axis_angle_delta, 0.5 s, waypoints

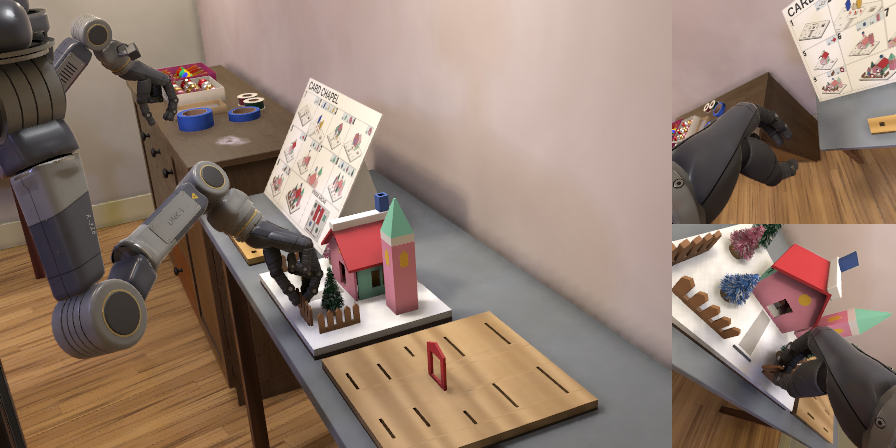R 430 -164 41, 2 -39 -92, 100 1 2, 0, tips 16 41 124, 24 55 125, 7 54 125, -10 43 56, -22 42 51. L 333 471 223, 0 1 -100, -91 -42 0, 28, tips 15 -25 124, 24 -68 125, 6 -68 125, -10 -40 66, -21 -39 59. Base. Camera 136 -1258 635, 30 87 -39, 93 -36 -9

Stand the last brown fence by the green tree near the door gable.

right position: 0.0 0.2 -0.5; rotation: -1.00 0.00 0.01 3.0; thumb: 0.1 1.4 -0.6; index: -0.2 -0.6 -0.2; middle: -0.1 -0.8 -0.4; ring: 0.0 -0.1 0.1; little: 0.0 0.0 0.0
left position: 0.0 0.0 0.0; rotation: -0.79 0.07 -0.61 0.2; gripper: 2.8; thumb: 0.0 -0.1 0.0; index: 0.0 0.1 0.0; middle: 0.0 0.1 0.0; ring: 0.0 0.0 0.0; little: 0.0 0.0 0.0
base: 0.0 0.0 0.0
